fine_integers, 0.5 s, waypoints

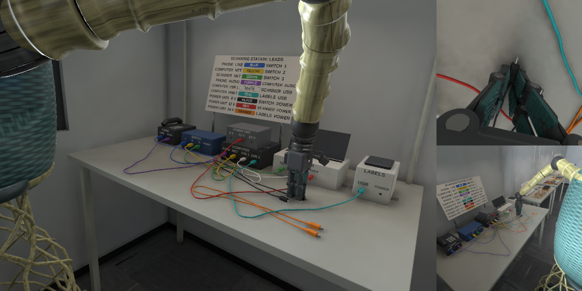R 749 -455 798, 0 0 -100, -100 -2 0, 11. Base. Camera -67 -806 1188, 73 62 -27, 66 -75 4
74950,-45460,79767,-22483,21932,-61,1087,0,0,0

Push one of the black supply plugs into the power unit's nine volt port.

74940,-45435,81912,-22477,21894,-56,12,0,0,-1
